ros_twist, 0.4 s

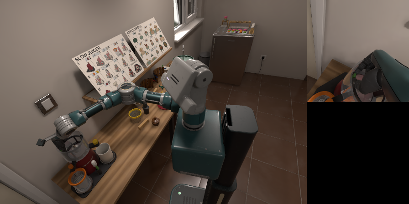R 697 92 1019, 7 18 -98, 96 -28 2, 5, tips 15 33 124, 16 61 125, 7 45 62, -10 43 56, -22 41 51. Base. Camera 45 392 1661, 27 -72 -63, -96 -26 -12

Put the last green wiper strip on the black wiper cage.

twist: {linear: {x: -0.057, y: -0.040, z: 0.083}, angular: {x: 0.00, y: 0.00, z: 0.00}}
gripper: {position: 0.005}
thumb: {thumb_x: 0.000, thumb_y: 0.000, thumb_z: 0.000}
index: {index_x: 0.000, index_y: 0.005, index_z: 0.000}
middle: {middle_x: 0.000, middle_y: -0.008, middle_z: 0.016}
ring: {ring_x: 0.000, ring_y: -0.009, ring_z: 0.015}
little: {little_x: 0.001, little_y: -0.005, little_z: 0.013}
cmd_vel: {linear: {x: 0.000, y: 0.000}, angular: {z: 0.000}}
